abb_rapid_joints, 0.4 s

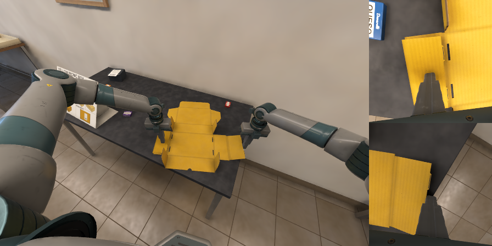R joints 71 29 -90 76 78 -75 37, 681 -184 23, -1 6 -100, 17 -98 -6, 0. L joints 86 43 -118 96 85 -56 65, 598 278 22, 1 -6 -100, 18 -98 6, 0. Torso joints 762. Base. Head 15 46. Camera 135 21 708, 67 18 -72, 26 -97 0
T_ROB_R: MoveAbsJ [70.7,29.2,-89.8,75.8,78.4,-75.0,37.4], vmax, fine, tool0;
T_ROB_R: g_MoveTo 0.0;
T_ROB_L: MoveAbsJ [85.9,43.1,-118.5,95.9,84.5,-56.2,65.0], vmax, fine, tool0;
T_ROB_L: g_MoveTo 0.0;
Set_torso [762.2];
Set_base [0.0,0.0,0.0];
Set_head [15.0,46.0];

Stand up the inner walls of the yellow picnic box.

T_ROB_R: MoveAbsJ [70.5,29.1,-90.0,75.8,78.1,-74.7,37.5], vmax, fine, tool0;
T_ROB_L: MoveAbsJ [85.8,42.9,-118.5,95.8,84.3,-56.3,65.4], vmax, fine, tool0;
Set_base [0.3,0.0,0.0];
Set_head [14.9,46.0];
